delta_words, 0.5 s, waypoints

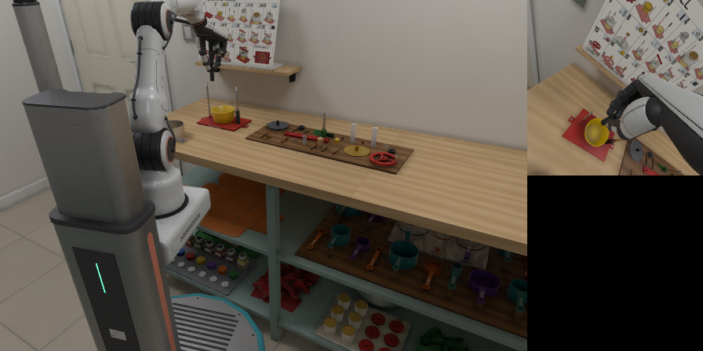R -237 381 1693, 0 100 -2, 46 1 89, 7, tips 22 52 176, 33 78 177, 9 81 178, -14 61 79, -31 59 72. Base. Camera 1495, -1 48 88, 100 3 0

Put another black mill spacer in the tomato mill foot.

R left 34 down 4 away 32 tipaway 1 ccw 1 close 7t498510497i499497499m500494497r500500500l501500501 B500500500
